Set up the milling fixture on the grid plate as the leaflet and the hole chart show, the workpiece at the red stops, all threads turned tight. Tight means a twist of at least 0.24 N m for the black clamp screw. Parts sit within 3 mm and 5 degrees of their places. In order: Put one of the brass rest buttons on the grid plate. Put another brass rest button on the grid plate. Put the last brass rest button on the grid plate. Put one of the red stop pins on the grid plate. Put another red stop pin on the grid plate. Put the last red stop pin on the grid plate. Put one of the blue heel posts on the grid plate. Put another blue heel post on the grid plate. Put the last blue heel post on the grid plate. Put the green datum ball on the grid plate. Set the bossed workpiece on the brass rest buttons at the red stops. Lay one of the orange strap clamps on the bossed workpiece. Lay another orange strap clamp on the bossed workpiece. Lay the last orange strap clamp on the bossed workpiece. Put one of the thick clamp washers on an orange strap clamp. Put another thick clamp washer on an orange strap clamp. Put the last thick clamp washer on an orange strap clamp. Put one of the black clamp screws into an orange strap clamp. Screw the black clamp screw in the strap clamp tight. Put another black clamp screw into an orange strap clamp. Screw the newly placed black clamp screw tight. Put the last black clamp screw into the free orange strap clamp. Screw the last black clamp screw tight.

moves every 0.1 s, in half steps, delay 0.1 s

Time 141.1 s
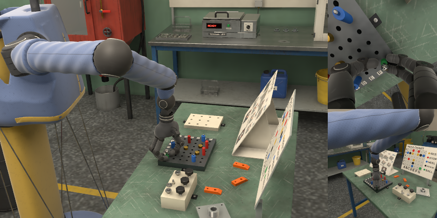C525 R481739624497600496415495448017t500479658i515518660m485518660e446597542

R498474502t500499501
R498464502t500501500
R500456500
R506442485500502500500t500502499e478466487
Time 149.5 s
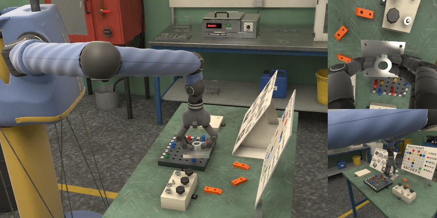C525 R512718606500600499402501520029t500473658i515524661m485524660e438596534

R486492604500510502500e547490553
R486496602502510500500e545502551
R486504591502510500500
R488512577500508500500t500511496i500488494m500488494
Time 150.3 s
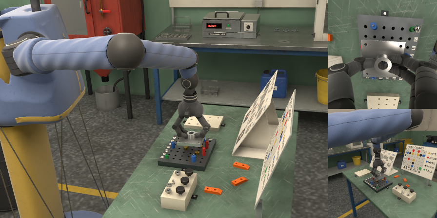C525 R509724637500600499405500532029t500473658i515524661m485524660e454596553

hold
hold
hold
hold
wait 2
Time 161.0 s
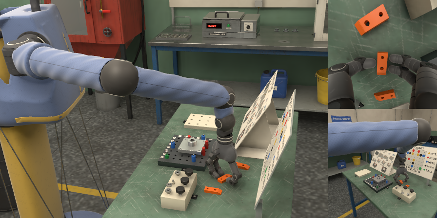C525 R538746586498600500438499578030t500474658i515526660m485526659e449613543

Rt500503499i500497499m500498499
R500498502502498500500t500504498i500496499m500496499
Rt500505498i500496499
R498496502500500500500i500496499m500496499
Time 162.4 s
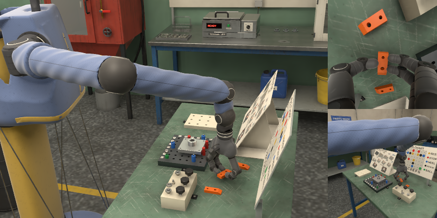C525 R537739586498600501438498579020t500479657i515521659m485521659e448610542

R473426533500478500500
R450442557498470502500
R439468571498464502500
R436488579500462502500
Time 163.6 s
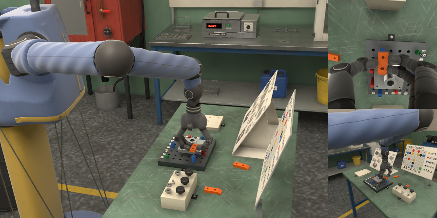C525 R510728618498600499405498532020t500479657i515521659m485521659e447599543

hold
hold
hold
hold
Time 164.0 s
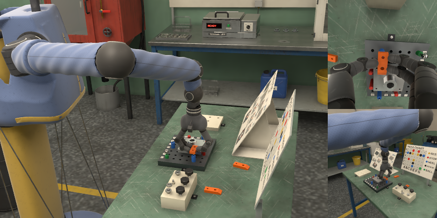C525 R510729618497600500405498532020t500479657i515521659m485521659e447599543

hold
hold
R498498500502500498500
R500500500
R500502500502500498500
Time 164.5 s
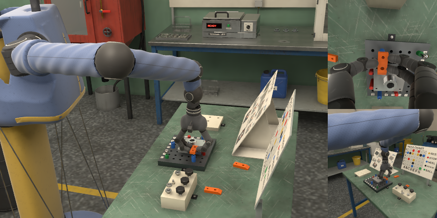C525 R510730618498600500405498532020t500479657i515521659m485521659e447599543

R500504500502500498500
R500506500
R498506500
R498504502
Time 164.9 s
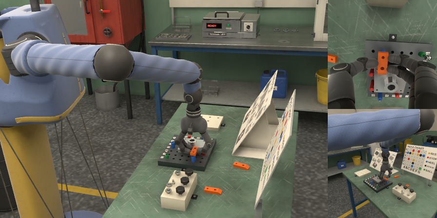C525 R510731618499600501405499532020t500479657i515521659m485521659e446601542

R498504502
R498504502
hold
hold
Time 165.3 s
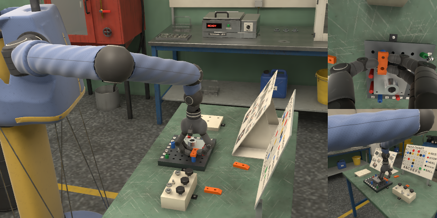C525 R510733618499600501405499532020t500479658i515521660m485522660e446602542

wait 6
Rt500504499i500496499m500497499
Rt500501500i500499500m500499500
Rt500499500i500501500m500501500
Rt500497500i500503500m500503500
Rt500496500i500504500m500504500
hold
Rt500498500m500501500
Rt500498500
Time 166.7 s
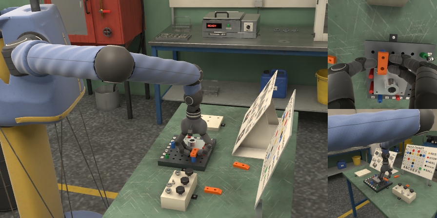C525 R510733618499600501405499532029t500475658i515526660m485526660e446602542

R498492502t500498501
R498480502m500501500
R499472494500494500500t500498501i500501500
R502468477500480500500
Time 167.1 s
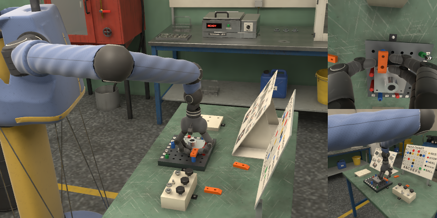C525 R510731618499600501405499531031t500473658i515526660m485526660e446601541

R509470454500464500500m500501500
R517480428500444500500
R520490414500430500500e477480481
R521494407498424500500
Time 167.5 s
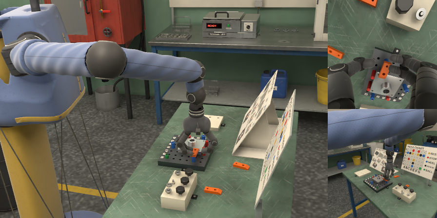C525 R513726605499600501400499498033t500472659i515527660m485527660e441597537

R520496412498424500500
R520496412498422500500
R518498414498422498500e487482492
R518502412498422498500
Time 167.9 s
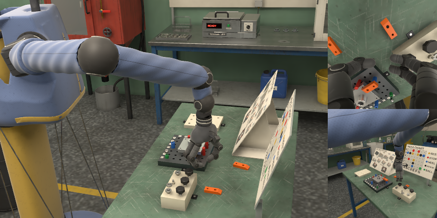C525 R518726585497600500418498443033t500472659i515527660m485527660e436592534

R519514416498424498500e492508491
R514542435498432498500e497554484
R507560458498446498500e499574482
R503554479498472500500e505560491
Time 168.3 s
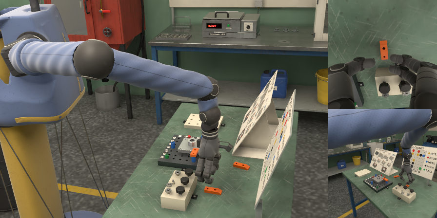C525 R522733569498600499458498409033t500472659i515527660m485527660e434594531

R500534498498490500500e508534501
R499514504e507516503
R495502505500500498500e502504502
Re500502500
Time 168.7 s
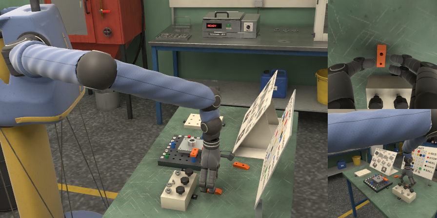C525 R523740567498600498467498406033t500472659i515527660m485527660e435602530

R498496502
hold
hold
R501496504
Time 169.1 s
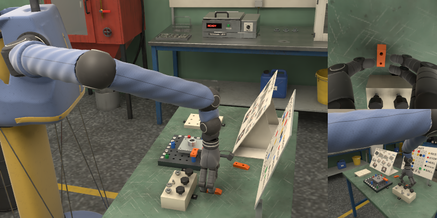C525 R522740567499600498466498406033t500472659i515527660m485527660e434601530

hold
hold
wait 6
R496496503
hold
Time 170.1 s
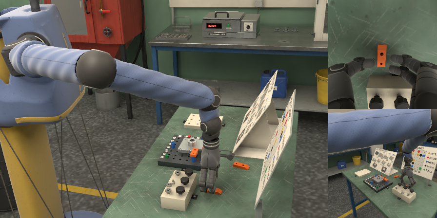C525 R523740567499600498466498406033t500472659i515527660m485527660e435601530

hold
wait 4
R500508502
R501518504498500500500
R501522504
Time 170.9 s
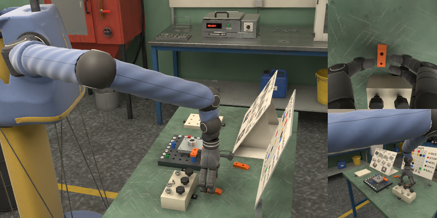C525 R523740567499600498466498406033t500472659i515527660m485527660e435602530

R500518502t500501500
R498512500t500503499i500498500m500498500
R498508500t500501500i500500501m500500501
R498504502t500502499i500499499m500499499
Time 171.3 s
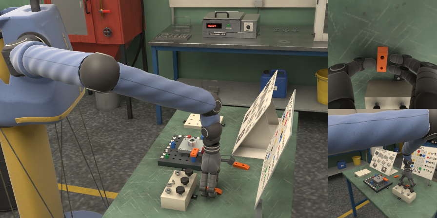C525 R523745567498600498466497406032t500473659i515526660m485527660e436604531

Rt500499500i500499500m500499500
Rt500502501i500496500m500496500
Rt500503501i500495500m500496500
Ri500495500m500495500
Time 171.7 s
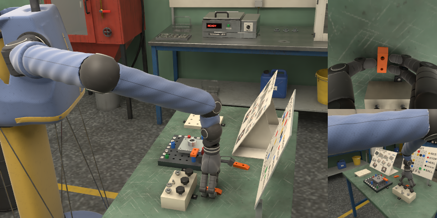C525 R523746567498600498466497406028t500474658i515525660m485525660e437605531

Rt500503500i500495500m500495500
Rt500503500i500501500m500495500
Rt500499500i500499500m500500499
Rt500502498i500497498m500498498
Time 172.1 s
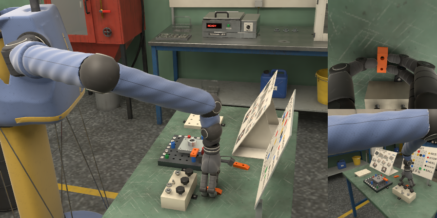C525 R523746567499600498466497406021t500477658i515521660m485520660e437605531

Rt500505497i500494497m500496497
hold
Rt500506498i500494498m500495498
Rm500495499
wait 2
R496486501t500506498m500495498
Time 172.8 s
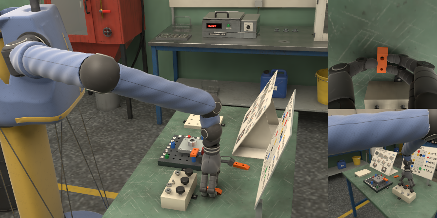C525 R523746567498600498466497406020t500478657i515519659m485520659e437605531

R496474501
R498460502
R497446505
R496426511
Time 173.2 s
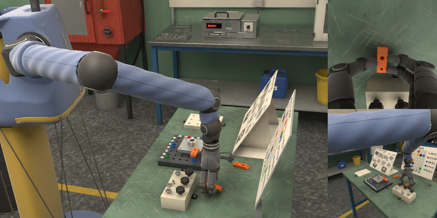C525 R523740567499600498466497406020t500478658i515519660m485520660e435603530

R491414522
R480428550
R466452578e503478508
R461478596e515486516
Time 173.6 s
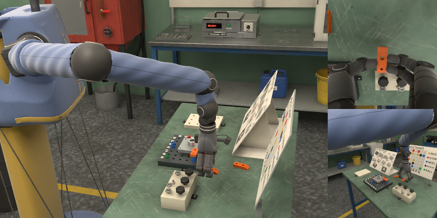C525 R520725574499600498466497406020t500478658i515519660m485520660e432595529

R458492602500498502500e522492521
R458498604
R458496604
R456496602
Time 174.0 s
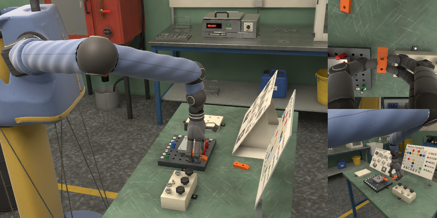C525 R510724599499600497467497406020t500478658i515519660m485520660e437592535

R456496602
R458496602502498500500e534504535
R458498602e537500541
R458498602
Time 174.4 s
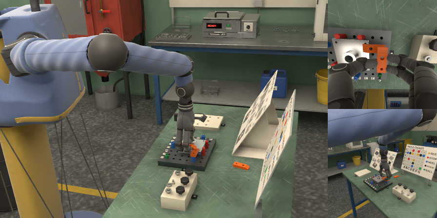C525 R501724618499600497468497405020t500478658i515519660m485520660e443592540

R457498600
R460502592
R464510581
R478522554e527516532
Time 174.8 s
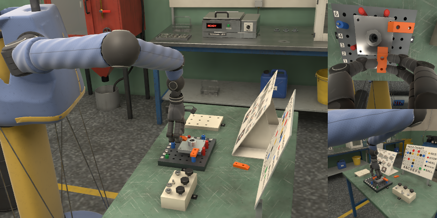C525 R493725638499600497468497405020t500478658i515519660m485520660e451593550

R490526524
R495516507
hold
hold
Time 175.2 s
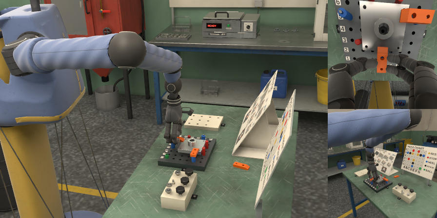C525 R491729643499600498468497405020t500478658i515519660m485520660e456596555

hold
hold
hold
hold
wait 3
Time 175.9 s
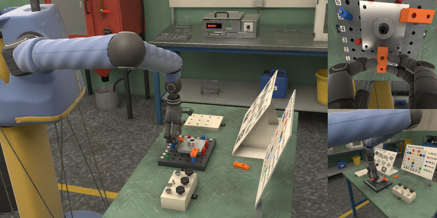C525 R491729643499600498468498405020t500478658i515519660m485520660e456596555

R500498502
R502502502498498500500
R500504502
R498506502
R498506502
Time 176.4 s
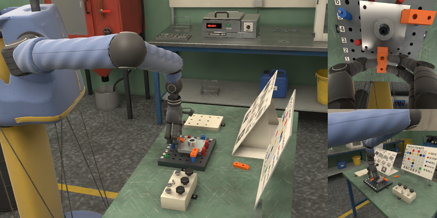C525 R491730643498600497469497405020t500478658i515519660m485520660e456596556

R498504502
R498504502
R498506502
hold
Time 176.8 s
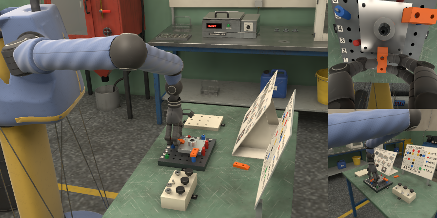C525 R491732643498600497469497405020t500478658i515519660m485520660e457597556

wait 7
Rt500503499i500497499m500497499
Rt500500499i500499500m500499500
Rt500498500i500501500m500501500
Rt500497500i500503500m500503500
Rt500497500i500504500m500504500
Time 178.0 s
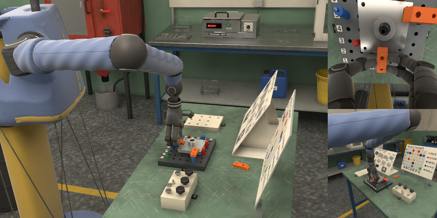C525 R491733643499600497469497405022t500476658i515520660m485520660e457598556

Rt500497500i500504500m500504500
Ri500504500m500503500
Rt500499501m500502500
hold
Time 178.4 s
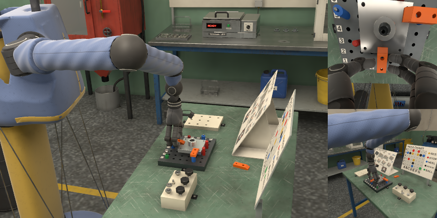C525 R491733643499600497469497405029t500473657i515524660m485524660e457598556

Rm500501500
R498492502
R498484502
R498474502
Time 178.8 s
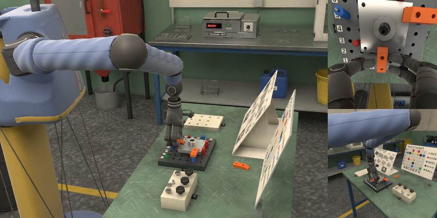C525 R491732643499600497469497405031t500472658i515526660m485526660e457598556

R498468502
R498460502
R498452502498500502500
R498452502
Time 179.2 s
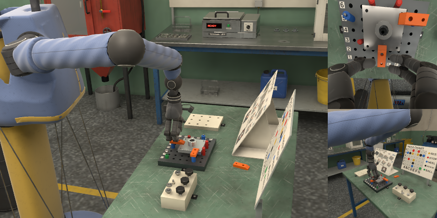C525 R491723643498600497469497405031t500472658i515526660m485526660e455592555

R498460502
R498476502
R500488502
hold
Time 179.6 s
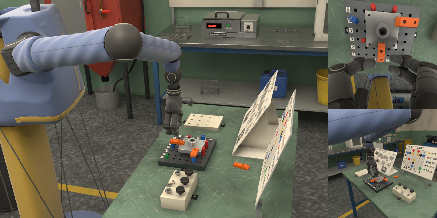C525 R491718643498600497469496405031t500472658i515526660m485526660e454589555

hold
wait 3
Rt500493508i500508507m500508507
Rt500475518i500527518m500527518
Rt500452519i500549519m500549519
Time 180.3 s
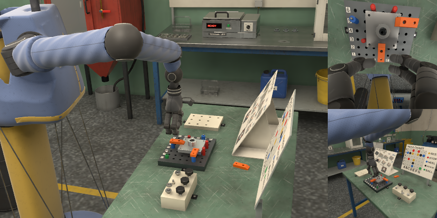C525 R491718643498600497469496405041t500468664i515531665m485531665e454589555

Rt500451510i500553509m500553509
hold
Rt500481497i500516497m500516497
hold
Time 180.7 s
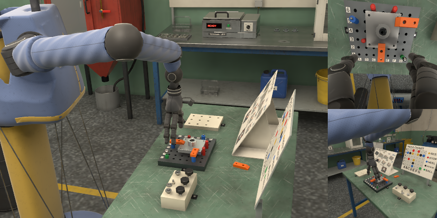C525 R491718643498600497469496405146t500417679i515586680m485585680e454589555

Rm500502499
R498494502t500503499i500497499m500497499
R498480502500502500500t500512500i500489500m500488500
R504466499i500489500m500488500
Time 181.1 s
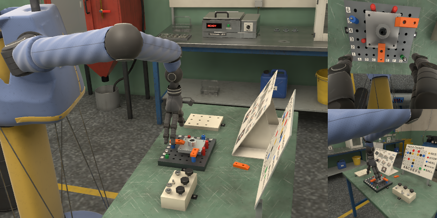C525 R491718643498600497469496405153t500409677i515589678m485589678e454589555

R517460491500502500500t500510500i500489500m500489500e486474490
R530460485500504500500t500508499i500489499m500489499
R541470479500504500500i500489500m500489500
R548486474500504500500t500506500i500489500m500488500
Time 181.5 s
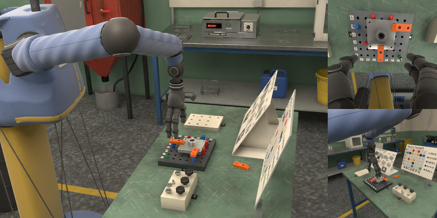C525 R496709640498600497466497406123t500425677i515571678m485570678e451583553

R550494474500504500500t500507500i500488500m500488500
R550496474500506498500t500508500i500489500m500488500
R550496474500506498500t500509500i500489500m500488500
R550498474500504498500t500509500i500488500m500488500
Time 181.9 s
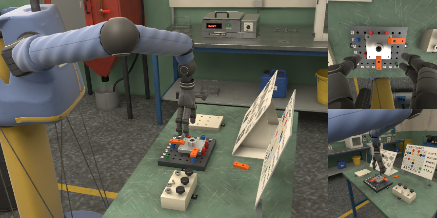C525 R507709635497600498463497407104t500432677i515559678m485557678e451584553

R550498474500504498500t500509500i500488500m500488500e505502505
R550498474500506498500t500509500i500488500m500488500
R550496474500506498500t500509500i500488500m500488500
R550498474500506498500t500509500i500488500m500488500
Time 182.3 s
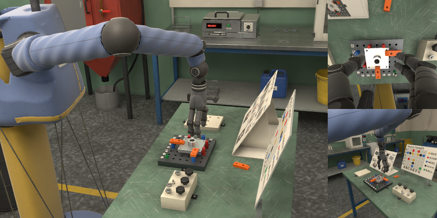C525 R518709629498600498460497408078t500443677i515544678m485543678e452584554

R550496474t500511500i500488500m500488500
R550498474498504498500t500512500i500494500m500495500
R550498474498506498500t500512500i500495500m500495500
R550496474500506498500t500512500i500496500
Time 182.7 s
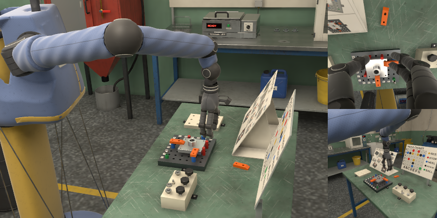C525 R530709622498600498457497410052t500456677i515531678m485530678e454586556

R550496474500506498500t500505500i500499500m500499500
R550496474500506498500t500503499i500495499m500496499
R551496476t500504500i500499500m500499500e518506525
R551498476500504498500t500504499i500498499m500498499
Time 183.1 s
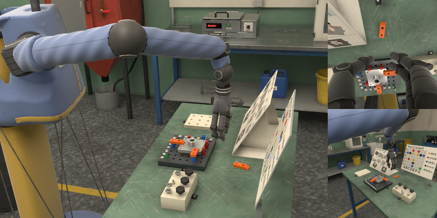C525 R541709616498600498452497412039t500466677i515528678m485527678e457587559

R548502474500506498500t500508498i500495499m500495499
R546508474t500501500i500499500m500500501
R541520477498504498500t500503500i500498500m500498500
R534534482498504498500t500499501i500503501m500503501
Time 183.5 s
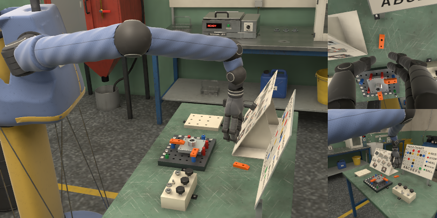C525 R553710610498600499450498414029t500472675i515524677m485524677e460589564

R519546491500504498500
R508554497
R500556500
R498556502
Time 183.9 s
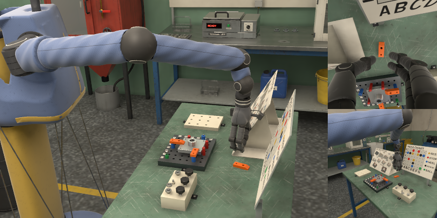C525 R558720607498600499447498415032t500472676i515526678m485526678e464596568

R498546502
R497534505
R496516503
hold
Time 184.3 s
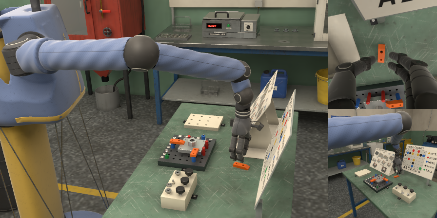C525 R558731607498600499447498415033t500471676i515527678m485526678e465603568

R498496502
hold
hold
hold
hold
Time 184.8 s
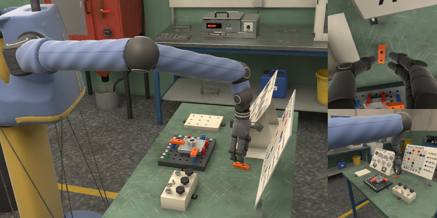C525 R558732607498600499447498415033t500471676i515527678m485526678e465603568

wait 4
R498512502498500500500
R498528502
R499534504
R501530504i500499500m500499500
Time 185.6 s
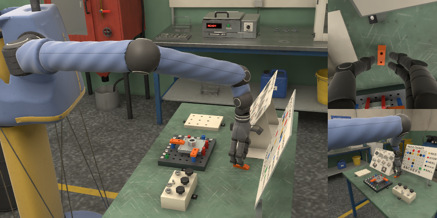C525 R558736607498600498447497415033t500471676i515527678m485526678e466605569

R498522502t500503499i500497499m500497499
R496514503t500501500i500499500m500499500
R498504502t500502500i500498500m500498500
R498500502t500500501i500501500m500501500
